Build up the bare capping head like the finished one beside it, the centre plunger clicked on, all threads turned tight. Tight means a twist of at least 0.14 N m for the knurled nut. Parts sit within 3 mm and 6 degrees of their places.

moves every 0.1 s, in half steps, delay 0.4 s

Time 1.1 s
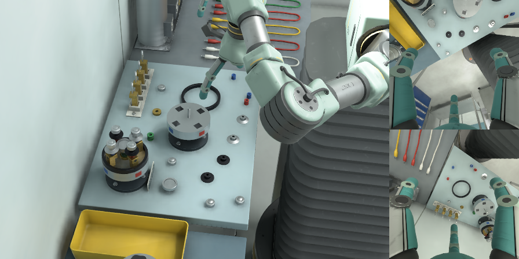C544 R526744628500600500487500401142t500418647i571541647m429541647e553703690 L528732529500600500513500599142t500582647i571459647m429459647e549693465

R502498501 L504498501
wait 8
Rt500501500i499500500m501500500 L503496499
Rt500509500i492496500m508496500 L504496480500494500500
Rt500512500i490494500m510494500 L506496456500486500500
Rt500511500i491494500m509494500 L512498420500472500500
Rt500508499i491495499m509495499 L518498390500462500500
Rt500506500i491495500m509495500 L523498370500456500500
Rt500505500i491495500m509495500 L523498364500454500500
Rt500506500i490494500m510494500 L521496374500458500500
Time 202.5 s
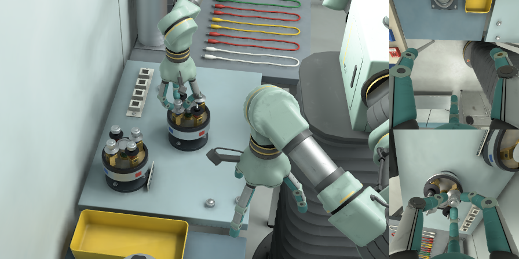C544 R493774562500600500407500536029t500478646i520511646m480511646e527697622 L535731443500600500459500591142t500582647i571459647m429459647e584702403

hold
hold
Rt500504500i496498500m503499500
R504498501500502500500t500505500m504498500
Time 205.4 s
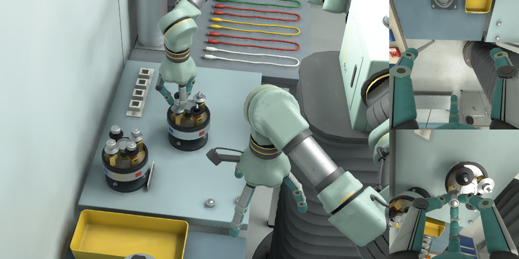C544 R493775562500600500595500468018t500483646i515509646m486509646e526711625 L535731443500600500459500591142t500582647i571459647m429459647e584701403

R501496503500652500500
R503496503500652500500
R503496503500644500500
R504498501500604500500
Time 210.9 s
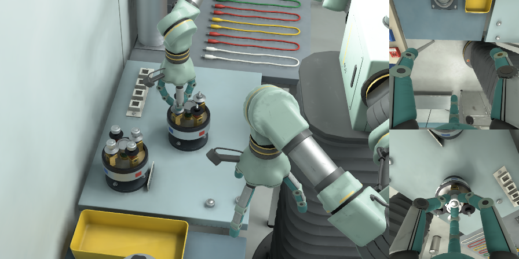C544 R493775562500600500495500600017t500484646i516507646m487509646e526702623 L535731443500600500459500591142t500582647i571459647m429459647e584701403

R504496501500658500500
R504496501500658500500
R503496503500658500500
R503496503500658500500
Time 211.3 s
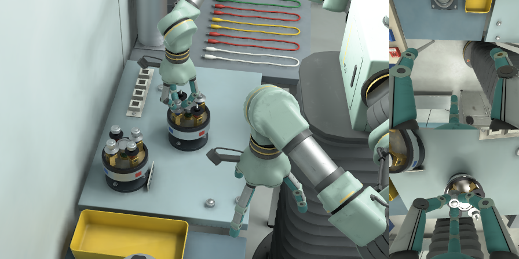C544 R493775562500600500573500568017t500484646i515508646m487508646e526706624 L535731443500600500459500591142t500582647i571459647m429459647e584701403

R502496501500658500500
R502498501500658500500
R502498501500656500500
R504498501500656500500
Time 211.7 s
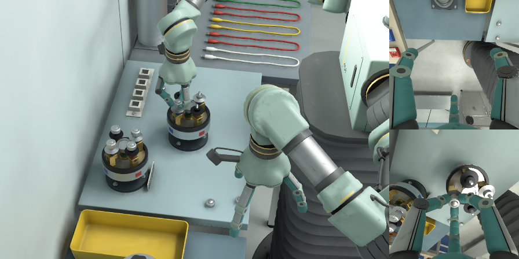C544 R493775562500600500599500487017t500484646i515508646m487508646e525710625 L535731443500600500459500591142t500582647i571459647m429459647e584701403

R503496503500656500500
R503496503500650500500
R503496503500610500500i470489480m523480481
R504496501500564500500i469492481m520477482
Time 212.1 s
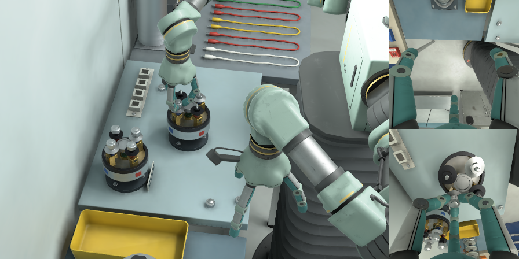C544 R493775562500600500562500422017t500484646i515508646m487508646e525714625 L535731443500600500459500591142t500582647i571459647m429459647e584701403

R504496501500524500500i469495481m519474481
Ri469497482m518473481
Rt501522487i469498482m518472480
Rt501522487i468499482m518471480
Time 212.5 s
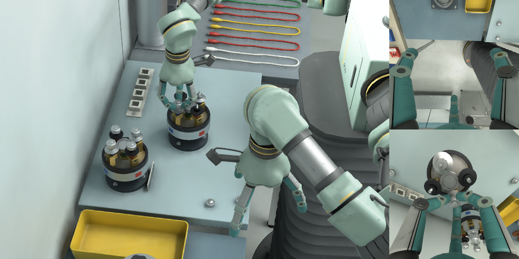C544 R493775562500600500481500402017t500484646i517502645m491513645e525720625 L535731443501600500459500591142t500582647i571459647m429459647e584701403

Rt501522487i468500482m518470480
Rt501522487m517469480
R502494501t501522488i468501483m517468480
Rt501522487m517468479
hold
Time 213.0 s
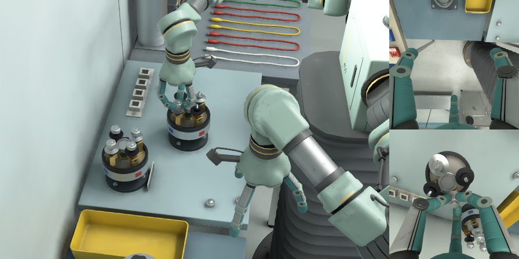C544 R493775562500600500476500403017t500484646i516502645m490514646e525720625 L535731443500600500459500591142t500582647i571459647m429459647e584701403

Rt501522487i469501483m518468479
hold
hold
R499494502t501512494i484499493m515485490
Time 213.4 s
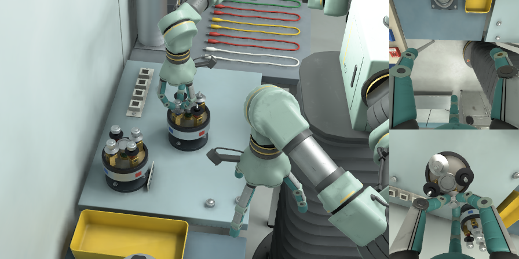C544 R493775562500600500476500403016t500484646i515504645m488512646e525720625 L535731443500600500459500591142t500582647i571459647m429459647e584701403

R499492502t500501500i500499500m501500500
Rt500499500i501501500m499501500
R501488503t500497500i502502500m497500500
R502472501t500497499i502503499m496500499
R503452505500498500500t500492500i506506500m492502500
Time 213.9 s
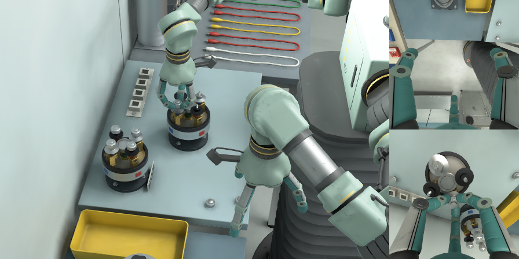C544 R493775562500600500477500403017t500483646i514505645m487512646e525720625 L535731443500600500459500591142t500582647i571459647m429459647e584701403

R498442518500480500500i506506501m493501500
R494446536500458500500i505505501
R488468559500430500500i503503501
R485494577500410500500m499499500
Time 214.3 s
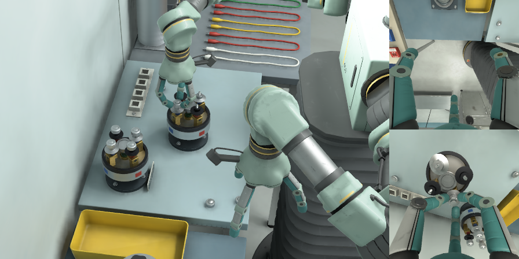C544 R493774562500600500476500403023t500480646i517506645m484513647e525719625 L535731443501600500459500591142t500582647i571459647m429459647e584701403

R481516587500396500500
R480530590500390500500i500501500
R480538590500390500500e521510549
R480544590500390500500
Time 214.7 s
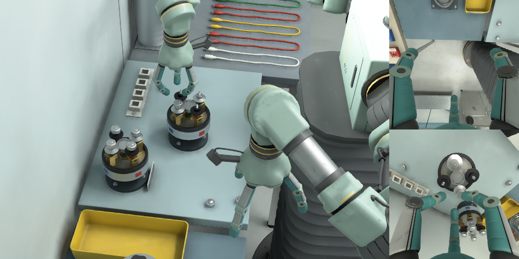C544 R491765568500600500500500400037t500474646i523512646m477514647e526712628 L535731443500600500459500591142t500582647i571459647m429459647e584701403

R481548588500390500500
R481552588500390500500
R481554587500392500500
R481556587500394500500
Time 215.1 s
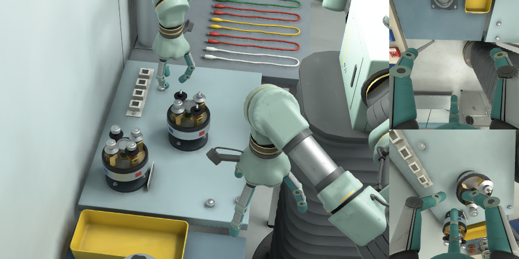C544 R487770582500600500557500418037t500473646i523513646m477513647e530710637 L535731444500600500459500591142t500582647i571459647m429459647e584701403

R481558587499394502500
R482562585499394502500
R482566585499396502500
R483568581500400500500
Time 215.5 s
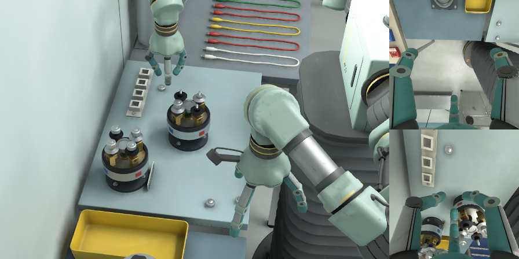C544 R484779596501600500593500465037t500473646i523513646m477513647e534713644 L535731443500600500459500591142t500582647i571459647m429459647e584701403

R485566571500414500500
R489560558500430500500
R494552538500452500500
R497542520
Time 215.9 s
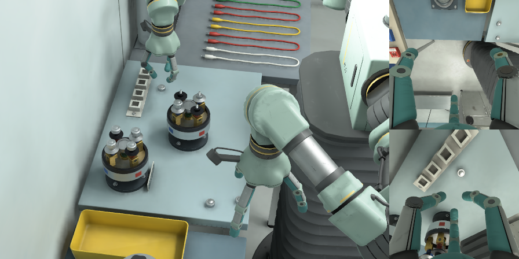C544 R481790609500600500598500522037t500473646i523513646m477513647e537716649 L535731444500600500459500591142t500582647i571459647m429459647e584701403

R501530509
R501520503
hold
hold
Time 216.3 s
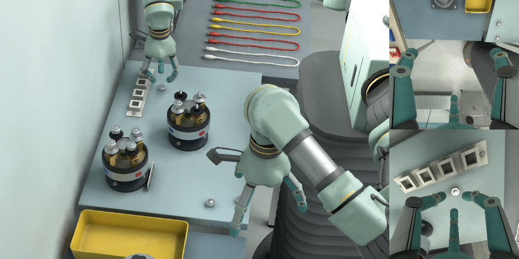C544 R478800618501600500582499557037t500473646i523513646m477513647e538720651 L535731444500600500459500591142t500582647i571459647m429459647e584701403

hold
hold
R504518501t500505500i496498500m504497500
R504534501
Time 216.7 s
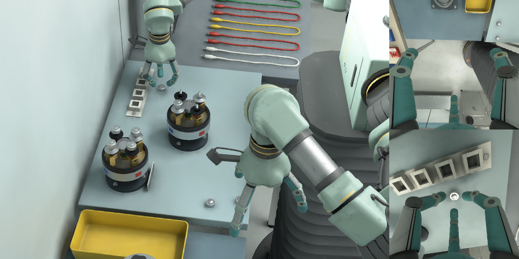C544 R478803619501600500581499559037t500473646i523513646m477513647e538723650 L535731444500600500459500591142t500582647i571459647m429459647e584701403

R504540501t500505500m505497500
R502530501t500505500i496498500m505498500
R502516501t500505500i496498500m505498500
Rt500505500i496498500m505497500
Rt500505500i496498500m505497500
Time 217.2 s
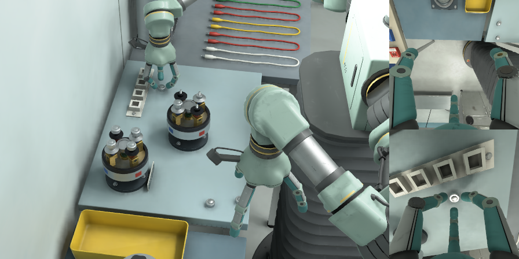C544 R478806619501600500581499558031t500477647i521512646m479512647e538725650 L535731444500600500459500591142t500582647i571459647m429459647e584701403

Rt500501499i499499499m502499499
R503500503t500505497i493496496m507495496
Rt500510495i487492493m513492492
Rt500513494i484491491m516490490
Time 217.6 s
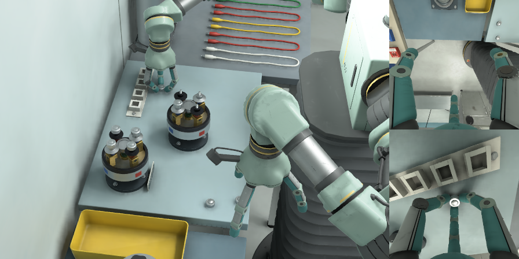C544 R478810619501600500581499558021t500483647i517510647m484510647e538727649 L535731444500600500459500591142t500582647i571459647m429459647e584701403

Rm516491491
R504492501
R502486501
R503470497500490500500
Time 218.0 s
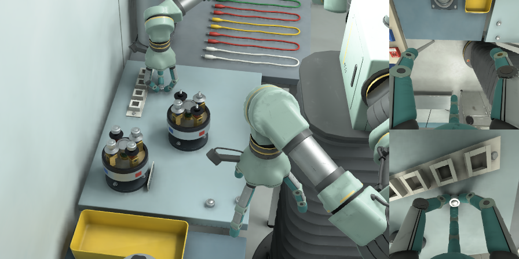C544 R478810619501600500581499558018t500483646i516509646m485508646e538727649 L535731443500600500459500591142t500582647i571459647m429459647e584701403

R506450487499476502500
R513430473499452502500
R518418458500428500500
R523416444500408500500
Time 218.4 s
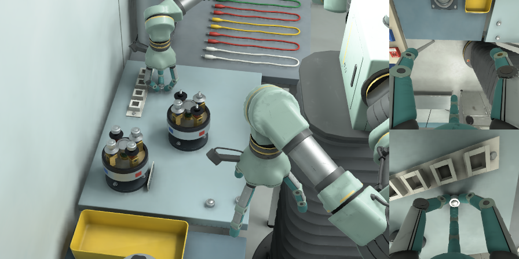C544 R478809619501600500581499558018t500484646i515509646m486508646e538727649 L535731444500600500459500591142t500582647i571459647m429459647e584701403

R526418437500396500500
R526422435500390500500
R526426435500388500500
R526428435501386498500
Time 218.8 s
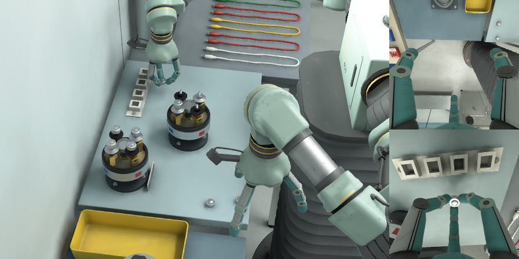C544 R480799614500600500562500578018t500484646i515509646m486508646e538721651 L535731444500600500459500591142t500582647i571459647m429459647e584701403

R527432433501386498500
R529434434499386497500
R529436434498386499500
R529438434498384499500
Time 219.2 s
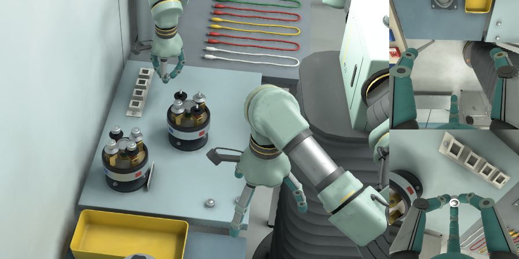C544 R484787604500600500506500600018t500484646i515509646m486508646e537711649 L535731443500600500459500591142t500582647i571459647m429459647e584701403

R527440433500384500500
R527444433500384500500
R527448433500386500500
R527458439498394499500
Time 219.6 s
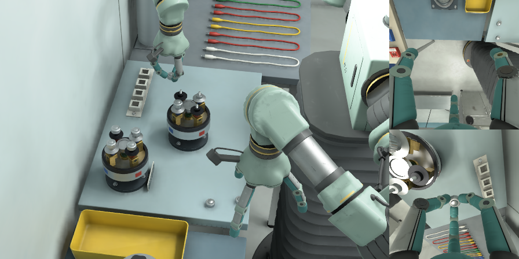C544 R488776593500600500446500584018t500484646i515509646m486508646e535702644 L535731443500600500459500591142t500582647i571459647m429459647e584701403

R524470449498408499500
R517488463498432499500
R511508479500458500500
R507518492500480500500
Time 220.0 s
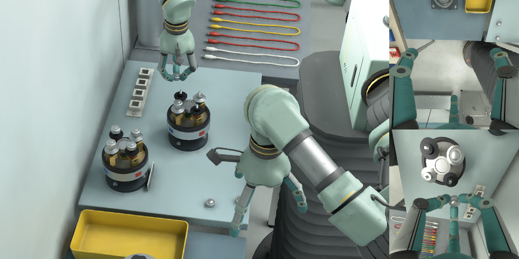C544 R491769583500600500409500542018t500484646i515509646m486508646e533695638 L535731443500600500459500591142t500582647i571459647m429459647e584701403

R504520499
R502514501
hold
Rt500512494i486491493m515492492
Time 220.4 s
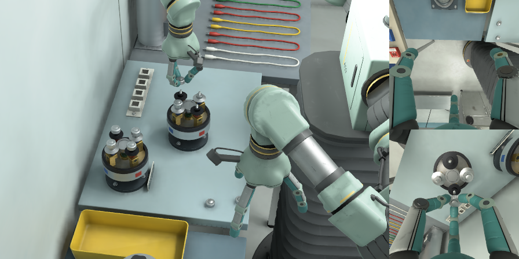C544 R494766575500600500400500497018t500484646i515509646m486508646e532692634 L535731443500600500459500591142t500582647i571459647m429459647e584701403

hold
hold
hold
hold
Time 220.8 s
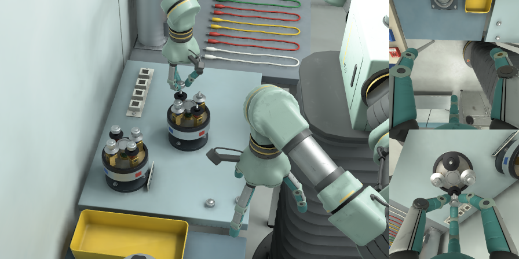C544 R494769575500600500400500496018t500484646i515509646m486508646e531693633 L535731444500600500459500591142t500582647i571459647m429459647e584701403

R503498503
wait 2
R503506503
R503512503
R503516505
R503514503
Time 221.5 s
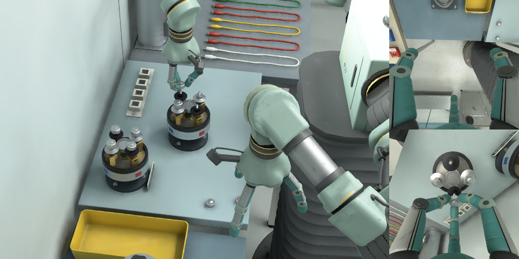C544 R494769575500600500400500496018t500484646i516509646m486509646e531694633 L535731443500600500459500591142t500582647i571459647m429459647e584701403

R503514503
R504512501
Ri485491491
hold
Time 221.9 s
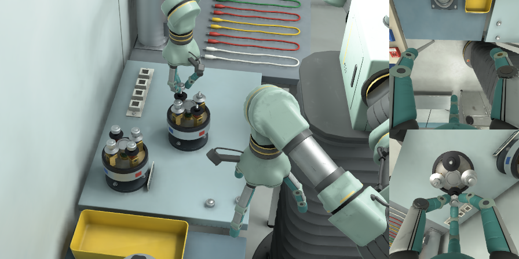C544 R494771575500600500400500496018t500484646i516509646m486509646e531695633 L535731443500600500459500591142t500582647i571459647m429459647e584701403

hold
R501498503
hold
hold
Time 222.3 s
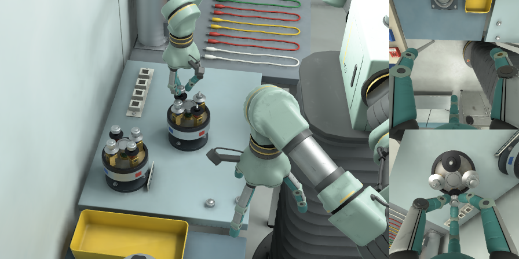C544 R495773575500600500400500496018t500484646i516509646m486509646e531696633 L535731443500600500459500591142t500582647i571459647m429459647e584701403

R503500503
R504504501500502500500
R504504501500510500500
R504502501500528500500
R504500501500568500500
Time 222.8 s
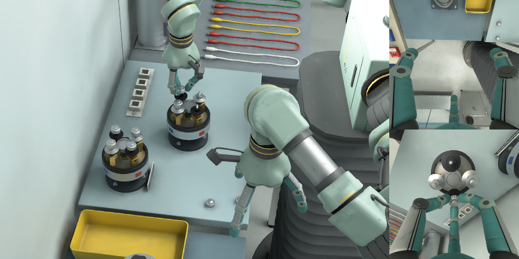C544 R494773575500600500400500496018t500484646i516509646m486509646e531696633 L535731443500600500459500591142t500582647i571459647m429459647e584701403

R504500501500608500500
R504500501500636500500
R504500501500650500500i484492492m514490492
R502500501500654500500
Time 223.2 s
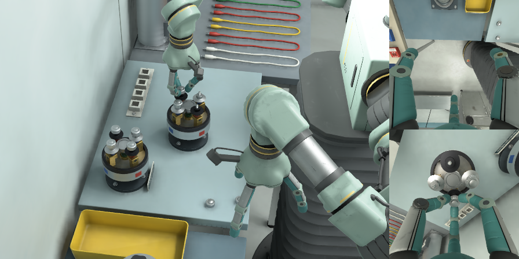C544 R495774575500600500400500501018t500484646i516508646m486509646e531697633 L535731443500600500459500591142t500582647i571459647m429459647e584701403

R502500501500656500500
R502500501500654500500
R501500503500654500500
R501500503500654500500
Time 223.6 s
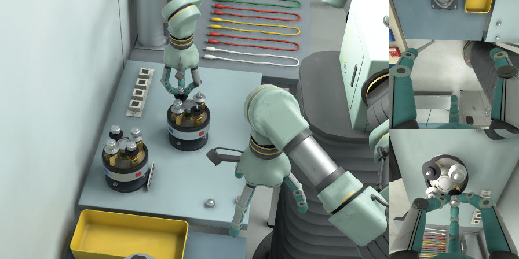C544 R495774575500600500421500561018t500484646i516508646m486509646e530699634 L535731443500600500459500591142t500582647i571459647m429459647e584701403

R501500503500656500500
R501500503500656500500e496534501
R501500503500656500500
R501500503500656500500
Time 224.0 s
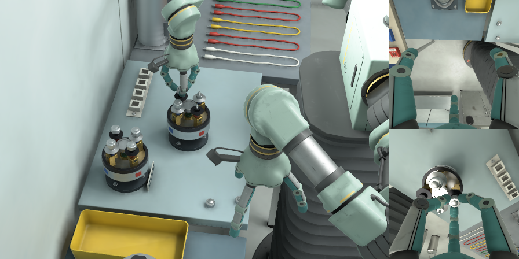C544 R495774575500600500494500600018t500484646i516509646m486509646e530702635 L535731443500600500459500591142t500582647i571459647m429459647e584701403

R501500503500654500500
R501500503500654500500
R501500503501654498500
R501500503501656498500
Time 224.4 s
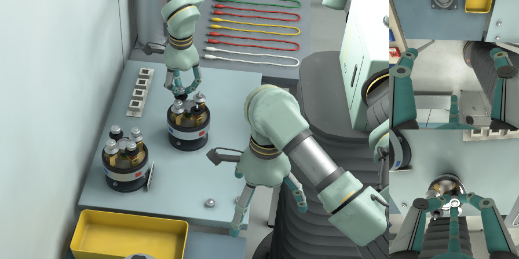C544 R494774575500600500572500569018t500484646i516509646m486509646e530706636 L535731443500600500459500591142t500582647i571459647m429459647e584701403

R501500503501656498500
R503500503502656501500
R503500503502654501500
R503500503500654500500
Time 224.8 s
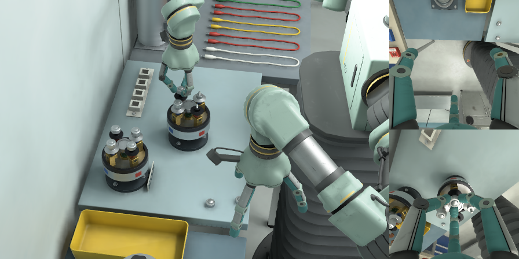C544 R494774575500600500600500491018t500484646i516509646m486508646e530711636 L535731443500600500459500591142t500582647i571459647m429459647e584701403

R503500503500654500500e499546496
R503500503500656500500
R503500503500648500500
R503500503500608500500
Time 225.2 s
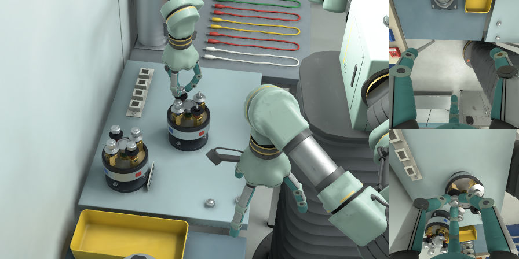C544 R494774575500600500557500418018t500484646i516509646m486508646e530716636 L535731443500600500459500591142t500582647i571459647m429459647e584701403

R503500503500560500500
hold
hold
hold
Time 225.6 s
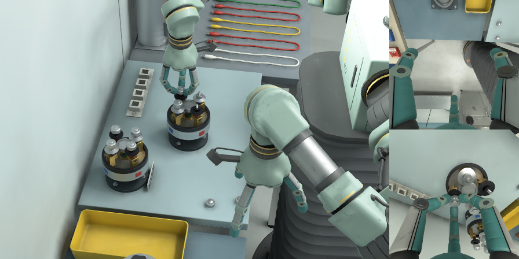C544 R494774575500600500476500403018t500484646i516509646m486508646e530723636 L535731443500600500459500591142t500582647i571459647m429459647e584702403

hold
R503500503500498500500t500506497i492496496m508495496
R504500501500488500500t500499500i499500500m501500500
R504500501500448500500t500498500i501501500m499501500
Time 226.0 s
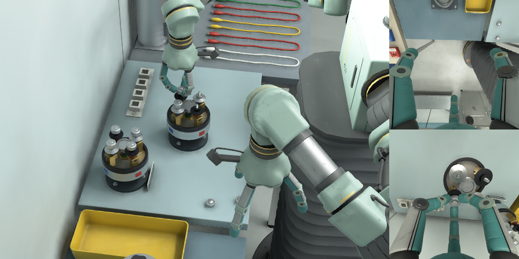C544 R494774575500600500451500413018t500484646i515509646m486509646e530724636 L535731443500600500459500591142t500582647i571459647m429459647e584702403

R502500501500402500500t500497500i502501500m498501500
R502500501500364500500i503501500m498501500
R502498501500348500500t500498500
R502496501500344500500t500499500
R504496501498342499500t500499500i500499500m499501500
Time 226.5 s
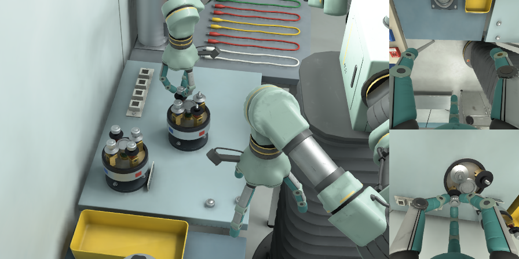C544 R494774575500600500463500407021t500482646i517510646m484509646e530724636 L535731443500600500459500591142t500582647i571459647m429459647e584702403

R502496501498342499500t500499500i499500500
R501496503498342499500
R501498503499344502500t500499500i500501500m499500500
R502498501499344502500t500499500m499500500
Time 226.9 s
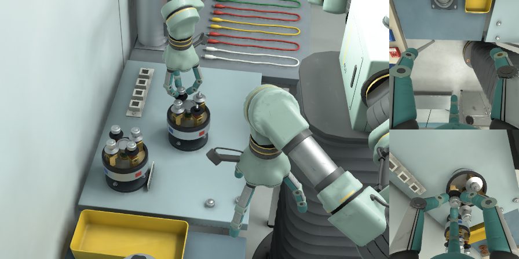C544 R494774575500600501543500410026t500480646i519511646m482510647e530718636 L535731443500600500459500591142t500582647i571459647m429459647e584702403

R504498501499344502500
R504498501498342499500i501500500
R503496503498342499500
R501498503500342500500
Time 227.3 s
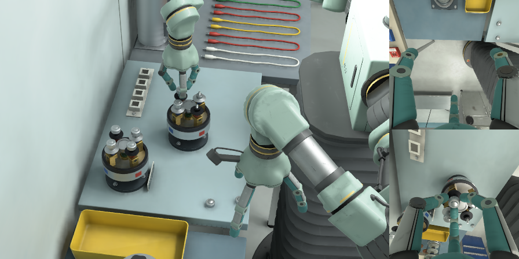C544 R494774575501600500594499465026t500479646i518511646m482511647e530712636 L535731443500600500459500591142t500582647i571459647m429459647e584702403

R501496503500342500500t500499501
R502498501500342500500
R502496501500344500500
R504498501498344499500
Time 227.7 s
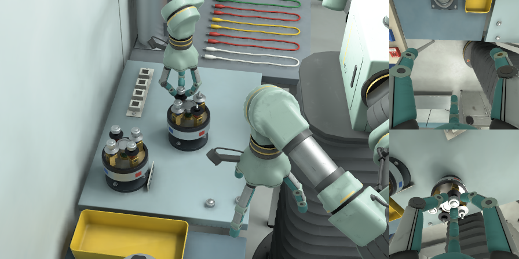C544 R494774575500600500581500558028t500478646i519511646m481511647e530707636 L535731443500600500459500591142t500582647i571459647m429459647e584702403

R503496503498344499500
R503498503498342499500
R501498503499342502500
R501498503499342502500
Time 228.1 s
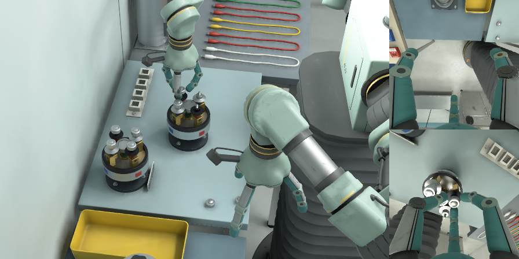C544 R494774575500600500507500600029t500477647i519511646m481511647e530703634 L535731443500600500459500591142t500582647i571459647m429459647e584702403

R504498501500342500500
R504496501500350500500
R504498501500392500500
R501498503500440500500
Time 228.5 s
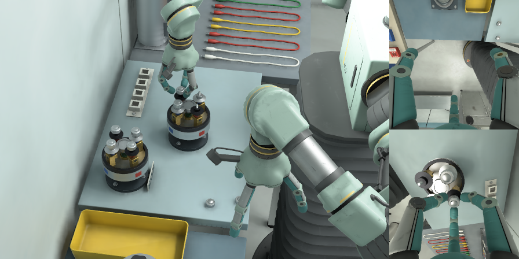C544 R494774575500600500428500570029t500477647i519511646m481511647e530699634 L535731443500600500459500591142t500582647i571459647m429459647e584702403

R501498503500478500500
hold
hold
hold
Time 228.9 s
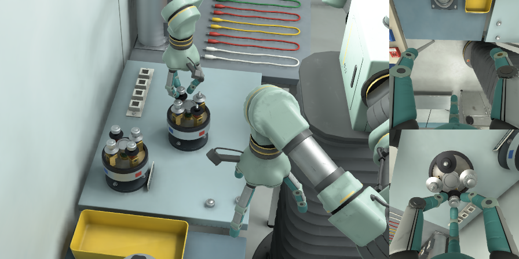C544 R494774575500600500400500501029t500477647i519511646m481511647e531696633 L535731443500600500459500591142t500582647i571459647m429459647e584702403

Rt500506500i497498501m504498500
hold
R504498501500504500500t500506500i496498500m504498500
R504498501500514500500t500506500i495497500m504497500
R503498503500554500500t500502499i498499499m502499499
